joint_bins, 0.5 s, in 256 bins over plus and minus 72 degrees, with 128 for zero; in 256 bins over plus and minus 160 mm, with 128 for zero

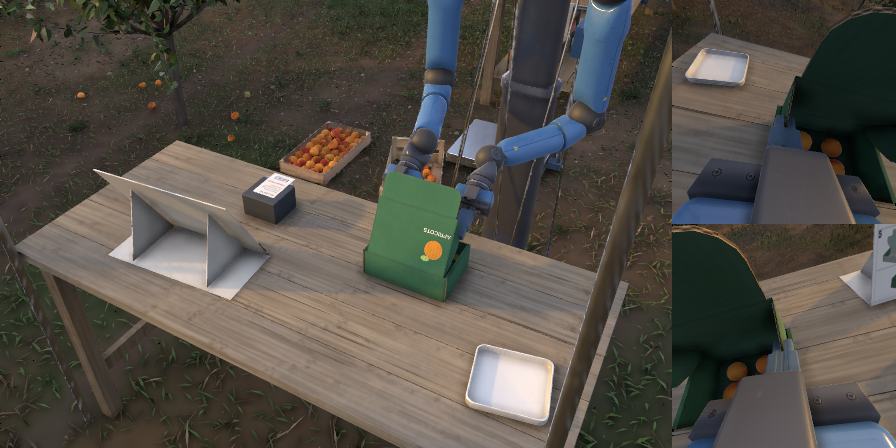R joints -22 -9 98 -32 -33 39, 553 -96 153, 88 4 -47, 3 -100 -3, 3. L joints -27 -10 99 -47 -44 58, 535 107 154, 87 12 -47, 15 -99 2, 3. Torso joints 798. Base. Camera 1661 604 1120, -62 -49 -61, -60 80 -3

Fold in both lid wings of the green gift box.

124 125 109 37 148 221 10 122 125 108 66 138 193 11 128 128 128 128
